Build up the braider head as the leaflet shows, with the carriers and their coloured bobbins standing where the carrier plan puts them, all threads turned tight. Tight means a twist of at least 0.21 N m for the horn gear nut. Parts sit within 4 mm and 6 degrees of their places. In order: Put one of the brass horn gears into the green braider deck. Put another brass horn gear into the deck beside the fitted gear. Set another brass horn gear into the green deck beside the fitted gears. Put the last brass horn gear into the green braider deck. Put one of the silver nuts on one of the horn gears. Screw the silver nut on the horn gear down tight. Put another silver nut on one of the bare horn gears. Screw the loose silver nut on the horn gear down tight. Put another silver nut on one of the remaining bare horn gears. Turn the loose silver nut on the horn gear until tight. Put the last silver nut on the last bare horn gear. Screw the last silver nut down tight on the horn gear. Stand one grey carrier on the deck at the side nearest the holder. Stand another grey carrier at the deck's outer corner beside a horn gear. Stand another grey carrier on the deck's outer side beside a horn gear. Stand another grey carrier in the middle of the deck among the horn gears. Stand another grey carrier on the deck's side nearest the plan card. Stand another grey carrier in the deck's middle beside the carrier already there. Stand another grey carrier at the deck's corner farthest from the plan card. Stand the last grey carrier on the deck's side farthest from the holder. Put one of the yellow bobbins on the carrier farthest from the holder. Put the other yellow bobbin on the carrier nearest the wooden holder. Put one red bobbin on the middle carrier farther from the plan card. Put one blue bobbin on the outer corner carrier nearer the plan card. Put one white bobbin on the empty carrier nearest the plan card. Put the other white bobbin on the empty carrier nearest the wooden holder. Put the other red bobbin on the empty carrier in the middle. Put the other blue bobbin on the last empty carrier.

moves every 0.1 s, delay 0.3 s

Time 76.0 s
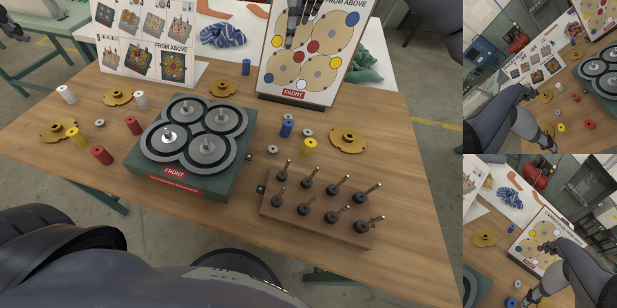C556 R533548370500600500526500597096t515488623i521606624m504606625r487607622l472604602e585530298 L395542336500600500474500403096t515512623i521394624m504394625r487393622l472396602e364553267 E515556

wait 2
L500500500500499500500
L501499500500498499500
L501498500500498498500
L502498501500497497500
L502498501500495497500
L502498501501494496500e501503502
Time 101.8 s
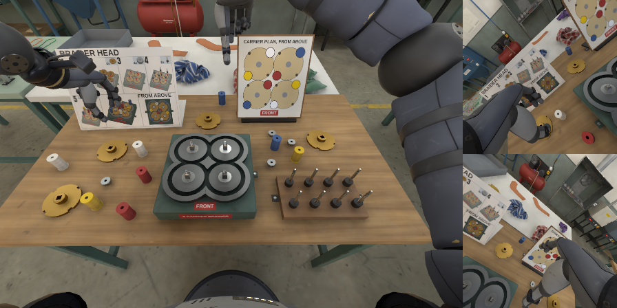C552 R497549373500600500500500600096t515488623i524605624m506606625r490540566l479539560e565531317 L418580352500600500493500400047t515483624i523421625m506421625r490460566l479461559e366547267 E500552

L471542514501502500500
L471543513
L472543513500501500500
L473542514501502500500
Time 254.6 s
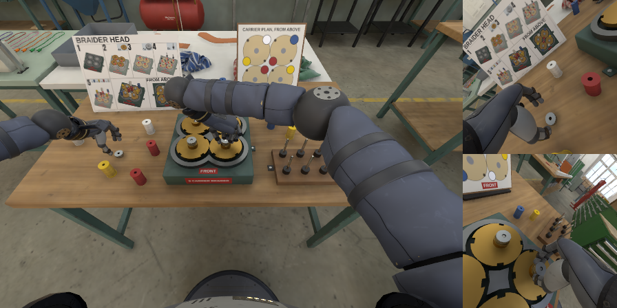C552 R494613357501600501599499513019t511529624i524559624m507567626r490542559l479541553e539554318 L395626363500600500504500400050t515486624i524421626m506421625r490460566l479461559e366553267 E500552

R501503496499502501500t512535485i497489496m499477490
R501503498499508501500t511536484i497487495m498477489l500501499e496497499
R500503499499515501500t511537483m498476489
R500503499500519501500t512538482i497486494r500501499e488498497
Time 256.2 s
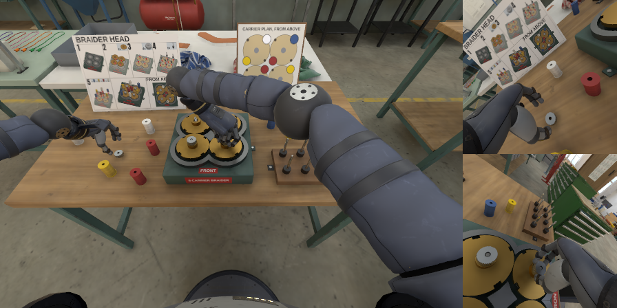C552 R494613357501600500596499471017t508530623i526560624m501566625r490543556l478542551e529551316 L395626363501600500504500400050t515486624i524421626m506421625r490460566l479461559e366553267 E500552

L500512499
L500507499
Ri495481492m504476489 L500503499
hold
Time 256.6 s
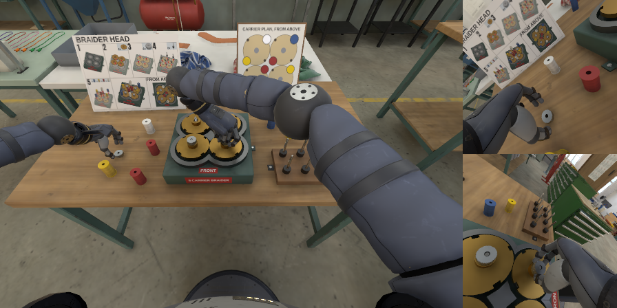C552 R494613357501600500596499471018t509530623i526560625m501566625r490543556l478542551e530551316 L395631362501600500503500400050t515486624i524421626m506421625r490460566l479461559e366554268 E500552

hold
Rt519539480i493481491m497473486
Rt515531488i493484493m496478490 L500501501t500496500i500505500m500504500
Rt506511497i497496498m499492497 L500503501499500501500t500495500m500505500
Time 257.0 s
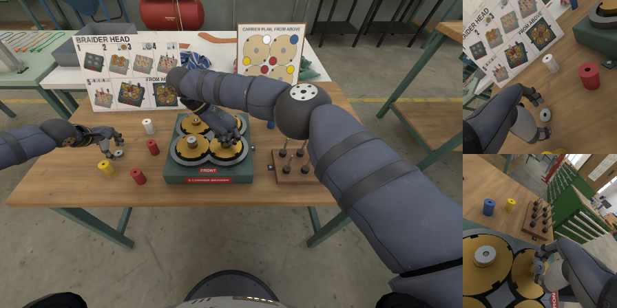C552 R494613357501600500596499471018t511530624i528560624m509567626r490543556l478542551e529551316 L394632362501600500503500400050t515486624i524421626m506421625r490460566l479461559e366555269 E500552

Rt501499500i501501500m505502501 L500505500i500506500m500505500
Rt501498500i501503500m503503501 L500508500t500496500i500506500m500505500
Rt502497500i501504501m502504501 L500511500t500496500i500506500m500505500
R500502500500501501500t502497500i501505500m502505500 L500511500t500496500i500506500m500505500
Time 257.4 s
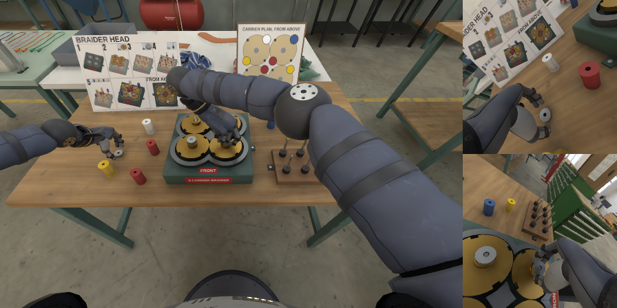C552 R494613357501600500595499470020t509528624i527560624m507567626r490543556l478542551e529551316 L394633362500600499504499400042t515482624i524426626m506425625r490460566l479461559e366555269 E500552

Rt504489500i500514500m500512499r500498504l500498504 L500507500t500496500i500506500m500505500
Rt504489500i499513500m498511498r500499504l500499503 L500505499t500496500i500506500m500505500
Rt503493501i498510501m497505500r500498507l501498506 Lt500496500i500506500m500505500
R501495501500499500500i496503501m498498500l500499503 Lt500495500i500507499m500505500
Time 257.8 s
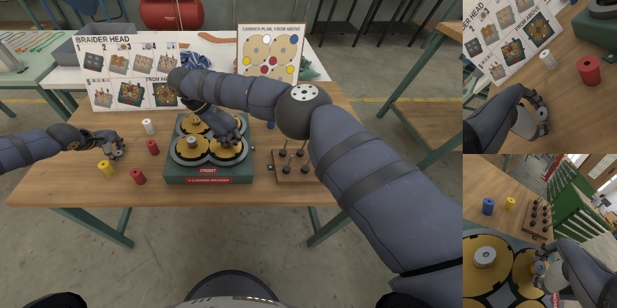C552 R494613357500600500595500469028t511525624i528564625m509572626r490543556l478542551e530552316 L394637363500600500504500400032t515478624i524432626m506430625r490460566l479461559e367556270 E500552

R502489501500498500500r500500504l500500502e504489502 Lt500495500i500508499m500505500
R505482500500496500500t501501500r500500502l500500502e510480502 Lt500500499i500503499m500505500
R511477500500492500500r500500502e519476504 Lt501494499i499505499m500503499
R521477500499488500500e531478506 Lt502483495i498509497m499506496r500500497l500499498
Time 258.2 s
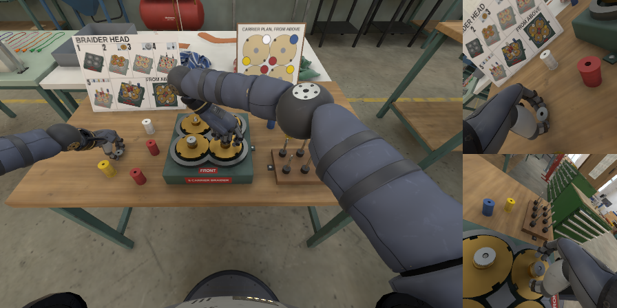C552 R494612357500600500595500470046t514516625i526576626m507578626r490540563l478539556e530551316 L394637363500600501504501400025t515475625i524435626m506436625r490460566l479461559e367557270 E500552

R530482500499484500500r500500502l500500502e541484507 Lt503472492i498514496m499510495l500500497
R538490501500482500500e548481504 Lt503472491i498515495m499511495r500500497
R544496501500482500500e548471499 Li498516494m500511495r500500497l501500498
R546499500500482500500e549473495 Li497517494m500512495r500500497l501499498
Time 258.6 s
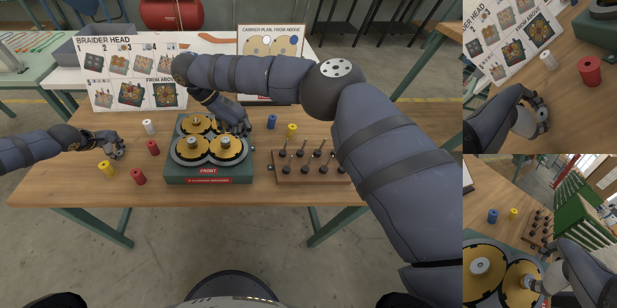C552 R501603357500600500599500484044t515517624i524576626m507577625r490541565l478539558e539542318 L394637363500600501503501400022t515474624i524436626m506438625r490460565l479461558e367557270 E500552

R546500499499482500500e549482493 L501504497t502474491l501499498
R546501500499482499500 L502500498r500500497l500500498
R545502501500482499500 L504495500l500500498
R539509500500482500500 L511484503t502477492i497514495m499509496r500499497l500500498
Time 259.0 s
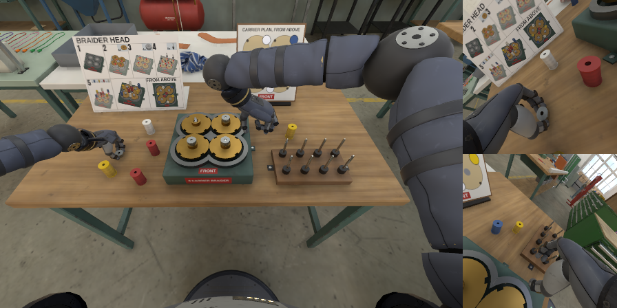C552 R521601357499600500599501513044t515517624i524576626m507577625r490541566l478539559e560532318 L394637363500600501504501400020t515472624i525437626m506438625r490460561l479460555e367557270 E500552

R533516499500482500500 L519472506t502481494i498512496m500507497l500499498
R523523499500485500500 L528464508r500499498
R514528500500489500500 L533460510t502478493i498513496m500508497r500499498l500499499
R507529500500493500500 L535459512t502475492i497514495m499510496l500499499e508487518
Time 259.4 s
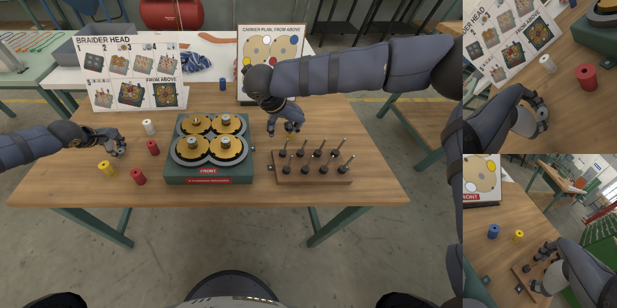C552 R539604357500600500592500540044t515517624i524576626m507577625r490541566l478540559e581529313 L397633363500600500504500400020t515473624i524437626m506439625r490460558l479460553e367556270 E500552

R502527500500497500500 L536461512t503473491i497516495m499511496r500499499e510486521
R500523500 L539464511m499511495r499498499e513488523
R500518500 L541470512m500511495e516490526
R500512500 L544478514e521492531
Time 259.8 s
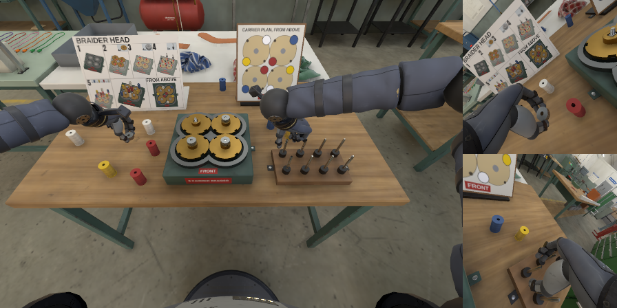C552 R545616356500600499585500553044t515517624i524576626m507577625r490541566l478540559e589534311 L412616368500600500504500400020t515473624i524437626m506438625r490458556l478459551e369552275 E500552

R500508500 L548488514e526495534
R501504500 L551497515e529498534
L552502516e533499534
L552505516
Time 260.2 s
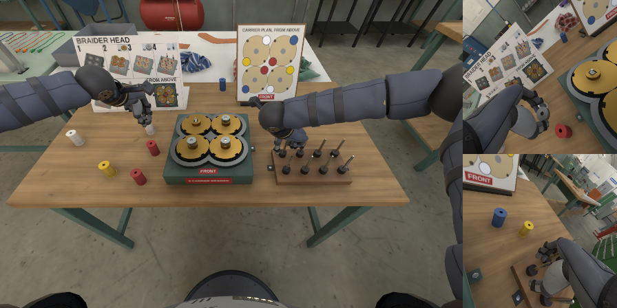C552 R544624357500600500585500553044t515517624i524576626m507577625r490541566l478540559e588539313 L433604374500600499504499400020t515473624i524437626m506439625r490457556l478458551e379547291 E500552

L550507515
L543508512
L534507509
L521505506
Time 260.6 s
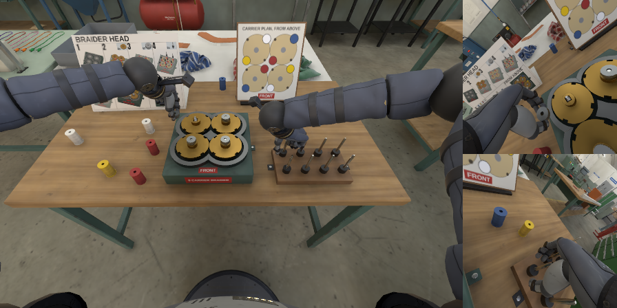C552 R545623357500600500585500553044t515517624i524576626m507577625r490541566l478540559e588539312 L453604380500600499503499400020t515473624i524437626m506439625r490457556l478458551e391546302 E500552

L510504503
L504502501
L501500500
hold
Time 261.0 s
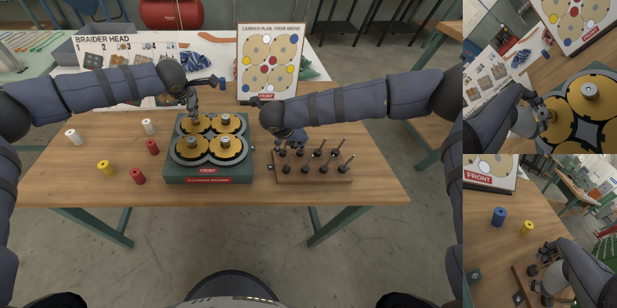C552 R545623357500600500585500553044t515517624i524576626m507577625r490541566l478540559e588539312 L466607384499600499504499400020t515473624i524437626m506439625r490457556l478458551e402549310 E500552

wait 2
L498500500
L497501500501500499500
L497501500
L498502500
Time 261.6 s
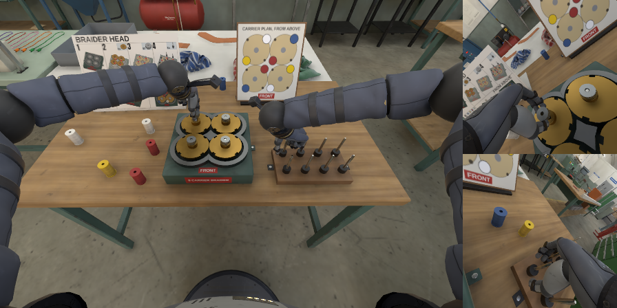C552 R545623357500600500585500553044t515517624i524576626m507577625r490541566l478540559e588539312 L467608384500600499503499400020t515473624i524437626m506439625r490457556l478458551e403549310 E500552

L499504500
L500506500
L500508500e500499500
L500510499
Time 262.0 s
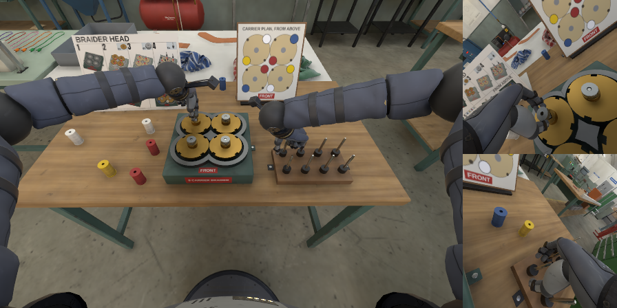C552 R545623357500600500585500553044t515517624i524576626m507577625r490541566l478540559e588539312 L466608384501600500503500400020t515473624i524437626m506439625r490457556l478458551e402550310 E500552

L500510499
L500510500
L500510499499500500500
hold
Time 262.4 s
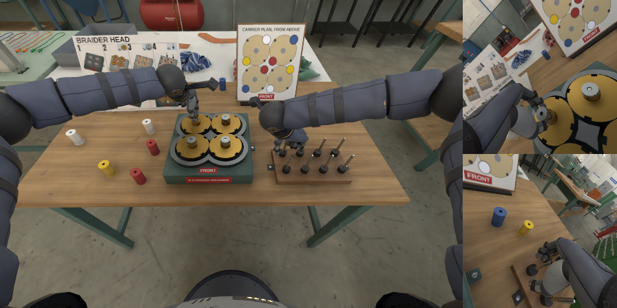C552 R545623357500600500585500553044t515517624i524576626m507577625r490541566l478540559e588539313 L465609385501600501504501400020t514472624i524437626m506439625r490457556l478458551e402549310 E500552

hold
L500507499
L500505499
L500501499
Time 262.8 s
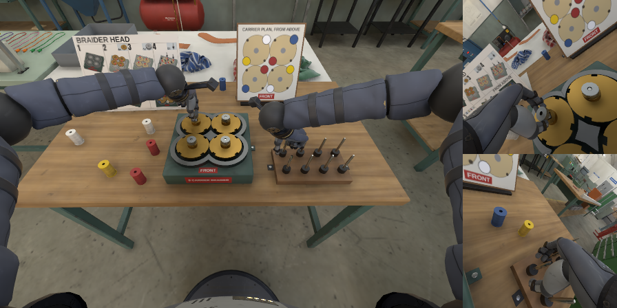C552 R545623357500600500585500553044t515517624i524576626m507577625r490541566l478540559e588539313 L465609385501600501504501400020t514472624i524437626m506439625r490457556l478458551e402550310 E500552

L500497499
L500495499
L500494500i497516494m499510496
L500495500
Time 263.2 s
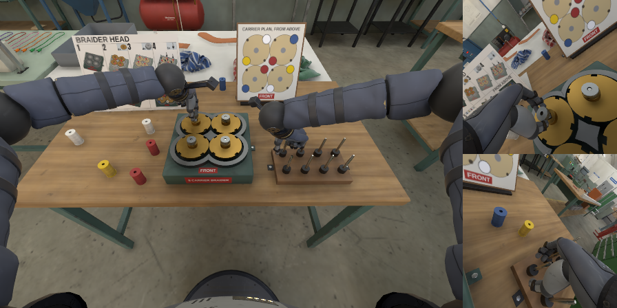C552 R545623357500600500585500553044t515517624i524576626m507577625r490541566l478540559e588539312 L465609384501600501504501400020t514472624i524437626m506439625r490457556l478458551e402549310 E500552

hold
hold
hold
L500501500
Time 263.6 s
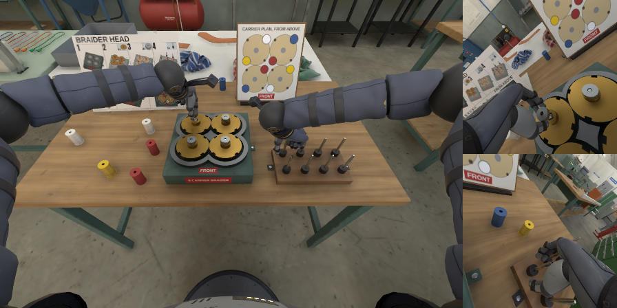C552 R545623357500600500585500553044t515517624i524576626m507577625r490541566l478540559e588539312 L465607384501600500504500400020t514473624i523437626m506439625r490457556l478458551e402548310 E500552

L501503499501500500500
L501505499502500500500
L501507500502500500500
L501508500
L500508499
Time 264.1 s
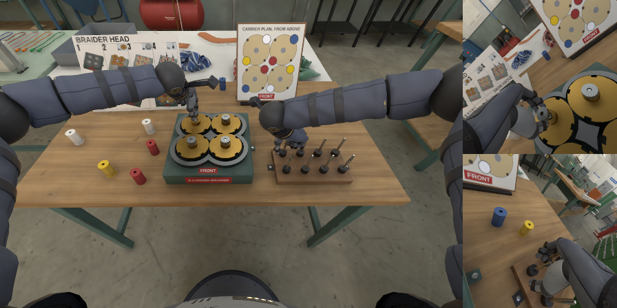C552 R545623357500600500585500553044t515517624i524576626m507577625r490541566l478540559e588539312 L466608384501600502504502400020t514473624i523437626m506439625r490457556l478458551e402549310 E500552

L500509499
L500510499499502501500
L501510500499515501500
L501510500499529500500e488502493
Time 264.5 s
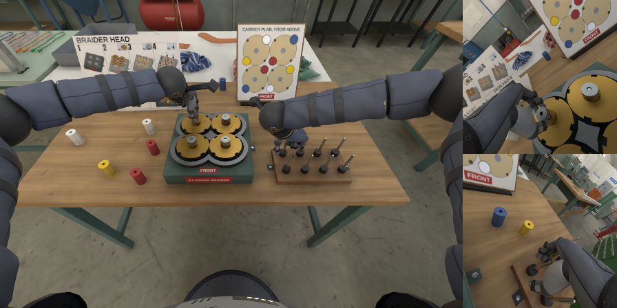C552 R545623357500600500585500553044t515517624i524576626m507577625r490541566l478540559e588539313 L466609385501600504504503400020t514473624i523437626m506439625r490457556l478458551e402550310 E500552

L500509500499535500500
L499503500500536500500t504472490m500508497
R500500500 L500503500500536500500
R500500500 L500503500500533500500
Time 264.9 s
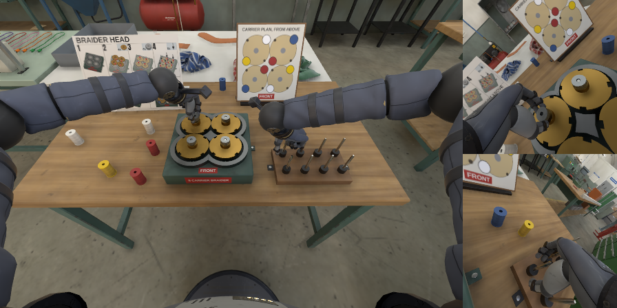C552 R545624357500600500585500553044t515517624i524576626m507577625r490541566l478540559e588539313 L466611384501600502469502405019t515473624i523437626m505440624r489457556l478458551e398551307 E500552

L500503500500521499500
L500503500500509499500
hold
hold
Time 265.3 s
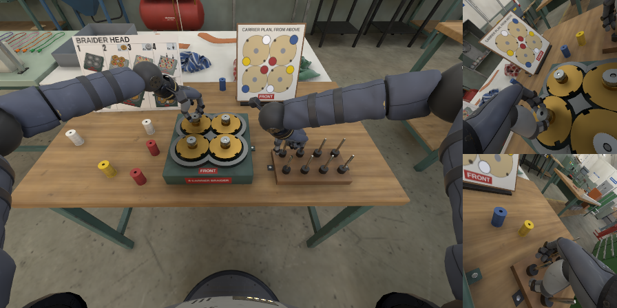C552 R545624357500600500585500553044t515517624i524576626m507577625r490541566l478540559e588539313 L466611385502600502432503426019t515473624i523437626m506440624r489457556l478458551e397553307 E500552

Lt502478493i498513496m500506498
Lt501491498i499505499m500502499
Lt500501500i500499500m500499500
Lt500502500i500498500m500498500
Lt500503500i500497500m500497500
Lt500503500i500496500m500496500
Lt500508500i500490500m500489501r500501502l500501501
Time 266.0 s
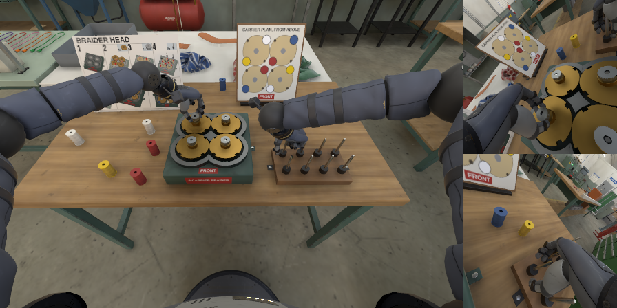C552 R545623357500600500585500553044t515517624i524576626m507577625r490541566l478540559e588539313 L467611385503600502429504429022t515474625i523436626m506439625r489457556l478458551e397555307 E500552

Lt500505500i500492500r500502506l501502505
Lt500503500r500502504l500501504
Lm501497500r501503504l500501503
Lr501502504l500500502
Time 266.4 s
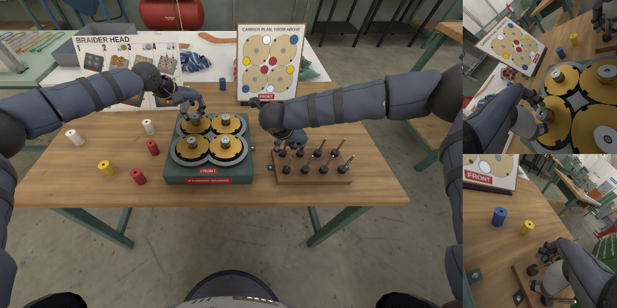C552 R545624357500600500585500553044t515517624i524576626m507577625r490541566l478540559e588539312 L466612384503600502429503429031t515478625i523431626m506434625r490457556l478459551e397555306 E500552

hold
Lr500500502l501500502
Lr500500502
Lr500499501l500500502
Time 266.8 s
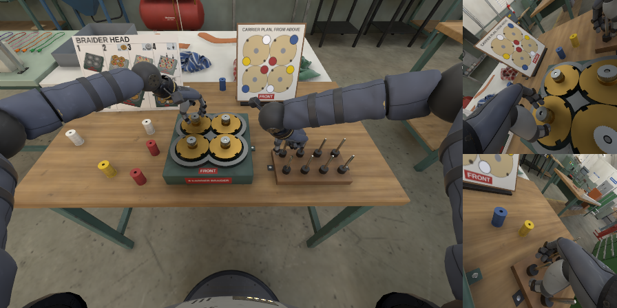C552 R545624357500600500585500553044t515517624i524576626m507577625r490541566l478540559e588539312 L466612384503600502429503429041t515481625i523426626m506426626r490461562l478460556e397555306 E500552

L501501500499500502500r500499501l500500502
L503501500498500503500r499499501
L507500503
L509500507500499501500
L503500510500495500500
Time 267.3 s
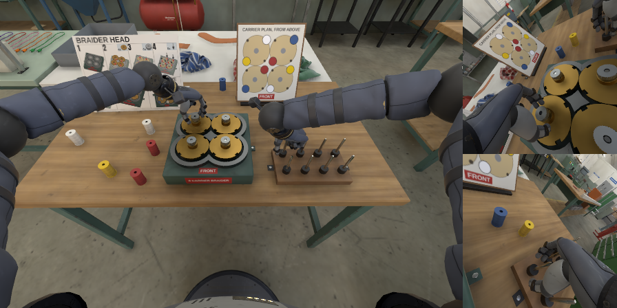C552 R545624357500600500585500553044t515517624i524576626m507577625r490541566l478540559e588539312 L467613384501600501429501429041t515481625i523425626m507426625r491460565l478460559e398555307 E500552

L497500513500491500500t500496500
L498500515500489500500e508494504
Re501502500 L502499515501489500500t500492499e510493507
L506500512501489500500t500490499
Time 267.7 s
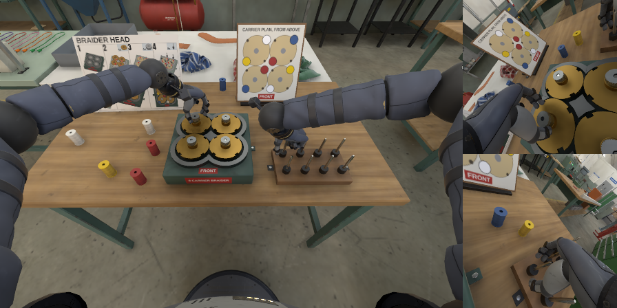C552 R545623357500600500585500553044t515517624i524576626m507577625r490541566l478540559e588539313 L468613388500600500433500426046t515486625i523425626m507426625r490460566l478460559e402554309 E500552

L510499508500488500500t503488499
L513499503500488499500t505489499
L513499498501488499500
L512500492501489500500t511495500
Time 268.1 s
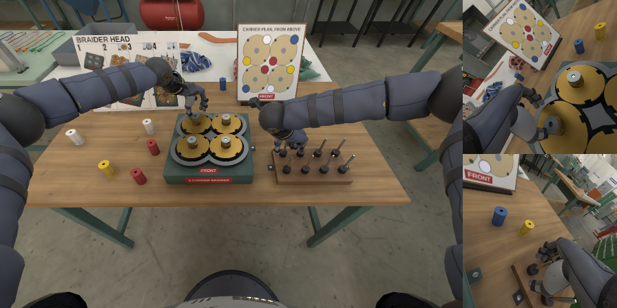C552 R545623357500600500585500553044t515517624i524576626m507577625r490541566l478540559e588540312 L468613393500600500446499416044t510484624i523425626m507426625r490460566l478460559e405552311 E500552

L510501487500488500500t512501501
L503502485499488500500t511508502
L494503486500488501500t507512503
L487502490500488501500t502513502
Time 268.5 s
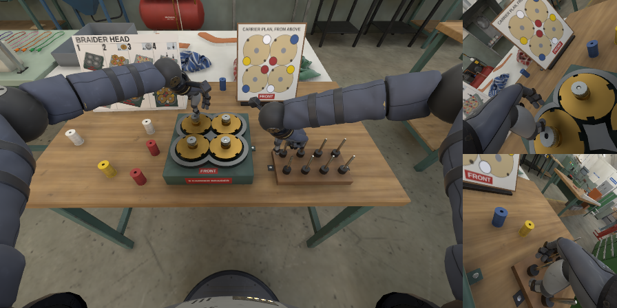C552 R545624356500600500585500553044t515517624i524576626m507577625r490541566l478540559e588539312 L473612392501600500464500407026t515467622i523425626m507426625r490460566l478460559e407550312 E500552

R498500500 L484502494500488500500t498513502e491495495
L483500499500488500500t495510501e493495496
L484500503500488500500e498498499
L486501508500489500500t492502500
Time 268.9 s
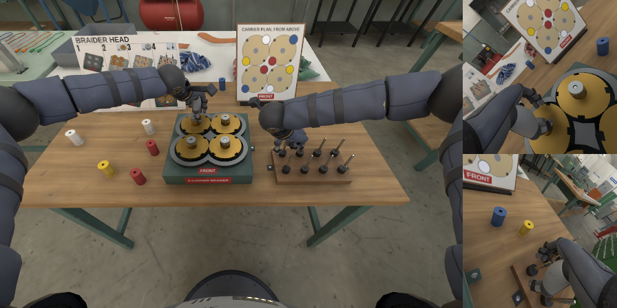C552 R544623357500600500585500553044t515517624i524576626m507577625r490541566l478540559e588540312 L470613388500600500479500402037t525478624i523425626m507426625r490460566l478460559e405549311 E500552

R500499500 L489500512500489501500t491498499
R500499501 L493500514500489501500t490493499
L498500514500489500500t491487499
L504500511501489500500t496483499
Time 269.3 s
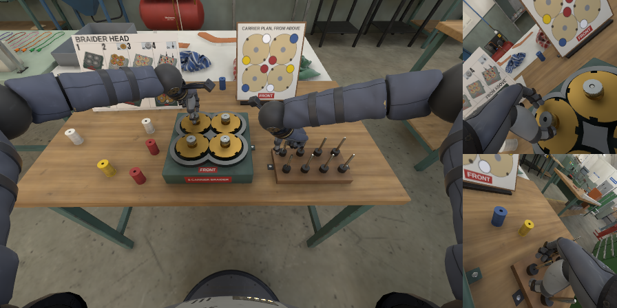C552 R544622357500600500585500553044t515517624i524576626m507577625r490541566l478540559e588539313 L464612389500600500496500400051t522492625i523425626m507426625r490460566l478460559e404547311 E500552

L509500508501489500500t501484499
L512500503500488500500t506487500
L514500498500488500500t510491500
R502500500 L514501492500489500500t512498501
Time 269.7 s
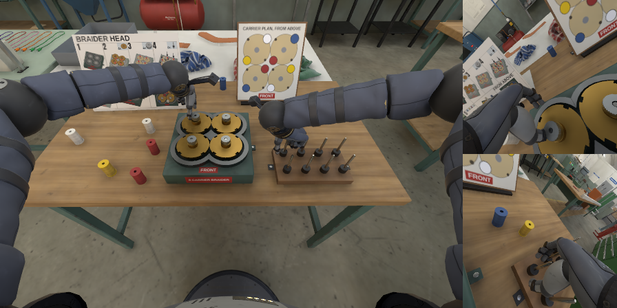C552 R545622357500600500585500553044t515517624i524576626m507577625r490541566l478540559e589539312 L464612394500600500515500401041t505482623i523425626m507426625r490460566l478460559e411547314 E500552

L511502487500489500500t512506502
L506503484500489500500t511514504e503498501
L499503482500488500500t507520505e500497500
R499500499 L491504484499488500500t501523504e497499499
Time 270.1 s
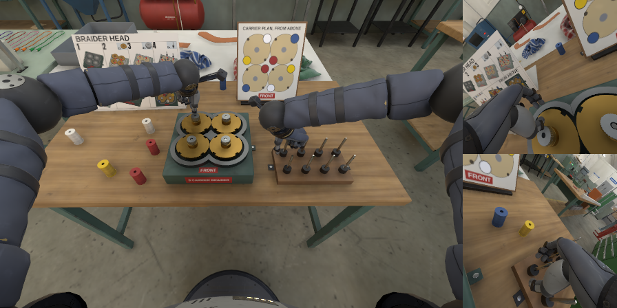C552 R545623356500600500585500553044t515517624i524576626m507577625r490541566l478540559e589539312 L466611393500600500530500405022t512463620i523425626m507426625r490460566l478460559e414547315 E500552

L485504489499489500500t495521502e496500499
R497499500 L482503494500489501500t494517501
L481502499500488501500t492508500
L484501504499488500500t491500500
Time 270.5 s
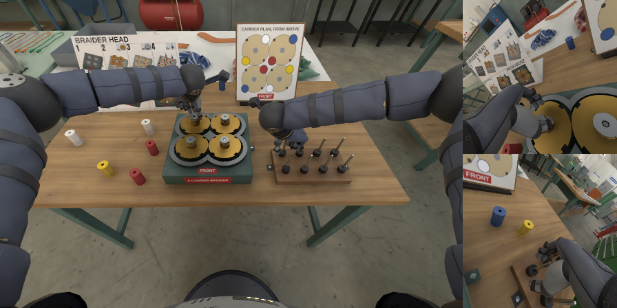C552 R544624357500600500585500553044t515517624i524576626m507577625r490541566l478540559e588540312 L465612388501600500547500412038t528479624i523425626m507426625r490460566l478460559e414547315 E500552

L489501508499489500500t490493500
R501500501 L495501511500489500500t489486500
R501500501 L499501512500488500500t493481500
L503501511500488501500t500479500
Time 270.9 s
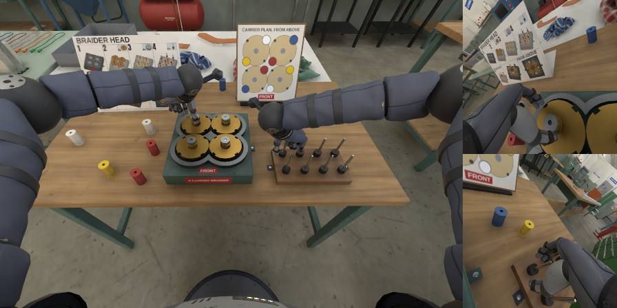C552 R544624357500600500585500553044t515517624i524576626m507577625r490541566l478540559e588540313 L459613388500600500561499421058t519499624i523425626m507426625r490460566l478460559e414547316 E500552

L508500508501488500500t508479500
L512501504501488500500t514484500
R502501501 L516502499500489500500t515492501
L516503492499489500500t514501502
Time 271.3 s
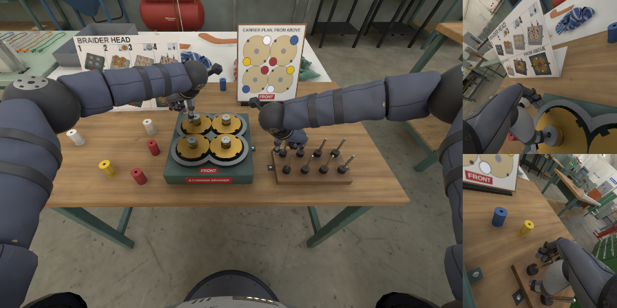C552 R545623357500600500585500553044t515517624i524576626m507577625r490541566l478540559e589540313 L459613391500600500574500433043t499483622i523425626m507426625r490460566l478460559e421549318 E500552

L513503487499488500500t512510503
L507504483500489500500t508518504e506500502
R499499499 L502504481500489500500t502524505
L497504481499489500500t495529506
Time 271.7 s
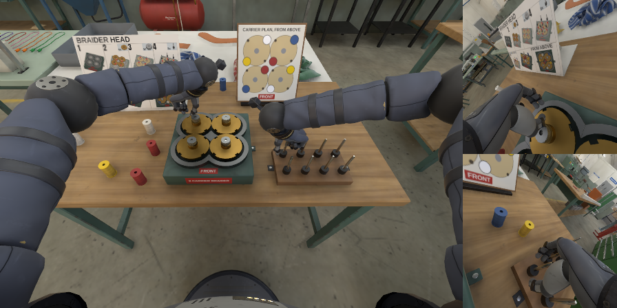C552 R545624357500600500585500553044t515517624i524576626m507577625r490541566l478540559e588540312 L462613390500600500585500447019t517459620i523425626m507426625r490460566l478460559e427550319 E500552

L494505483498489500500t489533506
R501499498 L492505486498490500500t482534505
L492506488498491500500t477533503
L493507492497491500500t471530501
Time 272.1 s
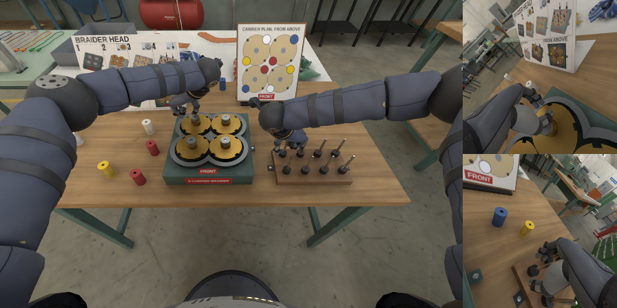C552 R545624356500600499585500553044t515517624i524576626m507577625r490541566l478540559e588540312 L460612385500600502593500463023t536464621i523425626m507426625r490460566l478460559e428549318 E500552

L496507496497491501500t468526500
L502507499498492501500t466520499
L507507501498492501500t468515498
L512507500498492501500t470511497
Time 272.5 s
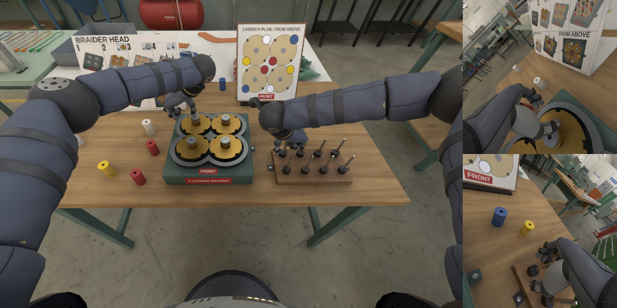C552 R545624356500600500585500553044t515517624i524576626m507577625r490541566l478540559e589540312 L455612385501600502598499482045t536485624i523425626m507426625r490460566l478460559e428550318 E500552

L516507498499492501500t473508496
L519506494499492501500t475507496
L520505490499492500500t478507496
L520505486498492500500
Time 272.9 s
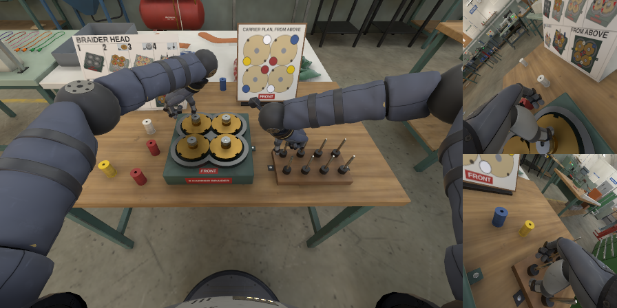C552 R545624356500600500585500553044t515517624i524576626m507577625r490541566l478540559e589540312 L456613388501600501600500499048t518488625i523425626m507426625r490460566l478460559e437552320 E500552

L518504482498492500500t478514497
L515504484498496500500
L513504488
Lt472519498
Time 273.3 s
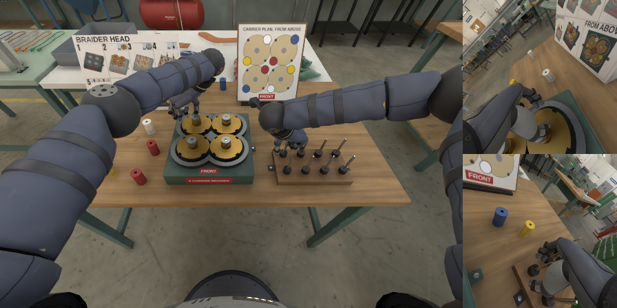C552 R545624356500600499585500553044t515517624i524576626m507577625r490541566l478540559e589540312 L460613386499600502599500516035t519476623i523425626m507426625r490460566l478460559e446554319 E500552

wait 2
L511504493t470520497
L508504495
L504503499t470521497
L502502502
